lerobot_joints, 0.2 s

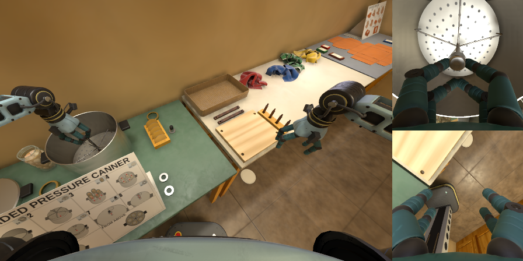R joints 80 82 -84 116 -93 86 -40, 404 -355 230, 0 0 -100, -27 -96 0, 79, tips 19 -48 131, 19 47 131, -19 47 131, -19 -47 131. L joints 105 74 -122 84 -84 73 -85, 461 487 180, -1 1 -100, -3 -100 -1, 18, tips 18 17 130, 19 -18 130, -19 -5 127, -19 5 126. Torso joints 752. Base. Head 0 53. Camera 128 1 684, 60 0 -80, 0 -100 0
{"right_j1.pos": 79.7, "right_j2.pos": 82.3, "right_j3.pos": -84.3, "right_j4.pos": 116.5, "right_j5.pos": -93.1, "right_j6.pos": 86.3, "right_j7.pos": -40.0, "right_grip.pos": 71, "right_thumb_x.pos": 18.6, "right_thumb_y.pos": -48.0, "right_thumb_z.pos": 131.2, "right_index_x.pos": 18.6, "right_index_y.pos": 47.5, "right_index_z.pos": 131.0, "right_middle_x.pos": -18.6, "right_middle_y.pos": 47.4, "right_middle_z.pos": 130.9, "right_ring_x.pos": -18.6, "right_ring_y.pos": -47.4, "right_ring_z.pos": 131.0, "left_j1.pos": 104.5, "left_j2.pos": 74.3, "left_j3.pos": -122.0, "left_j4.pos": 83.6, "left_j5.pos": -84.3, "left_j6.pos": 73.1, "left_j7.pos": -84.5, "left_grip.pos": 16, "left_thumb_x.pos": 18.5, "left_thumb_y.pos": 16.6, "left_thumb_z.pos": 129.9, "left_index_x.pos": 18.6, "left_index_y.pos": -17.6, "left_index_z.pos": 130.4, "left_middle_x.pos": -18.6, "left_middle_y.pos": -4.9, "left_middle_z.pos": 126.6, "left_ring_x.pos": -18.6, "left_ring_y.pos": 5.3, "left_ring_z.pos": 126.5, "t1.pos": 751.9, "forward.pos": 0.0, "left.pos": 0.0, "turn_left.pos": 0.0, "pan.pos": 0.0, "tilt.pos": 53.0}

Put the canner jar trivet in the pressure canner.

{"right_j1.pos": 79.7, "right_j2.pos": 82.4, "right_j3.pos": -84.4, "right_j4.pos": 116.5, "right_j5.pos": -93.1, "right_j6.pos": 86.3, "right_j7.pos": -40.0, "right_grip.pos": 71, "right_thumb_x.pos": 18.6, "right_thumb_y.pos": -47.9, "right_thumb_z.pos": 130.8, "right_index_x.pos": 18.6, "right_index_y.pos": 47.1, "right_index_z.pos": 130.7, "right_middle_x.pos": -18.6, "right_middle_y.pos": 47.1, "right_middle_z.pos": 130.7, "right_ring_x.pos": -18.6, "right_ring_y.pos": -47.1, "right_ring_z.pos": 130.7, "left_j1.pos": 102.3, "left_j2.pos": 74.1, "left_j3.pos": -122.2, "left_j4.pos": 83.5, "left_j5.pos": -84.5, "left_j6.pos": 70.0, "left_j7.pos": -84.4, "left_grip.pos": 3, "left_thumb_x.pos": 18.5, "left_thumb_y.pos": -1.9, "left_thumb_z.pos": 122.0, "left_index_x.pos": 18.6, "left_index_y.pos": 11.9, "left_index_z.pos": 115.4, "left_middle_x.pos": -18.6, "left_middle_y.pos": 12.1, "left_middle_z.pos": 116.6, "left_ring_x.pos": -18.6, "left_ring_y.pos": -12.2, "left_ring_z.pos": 116.4, "t1.pos": 752.1, "forward.pos": 0.0, "left.pos": -0.1, "turn_left.pos": 0.0, "pan.pos": -0.1, "tilt.pos": 53.0}
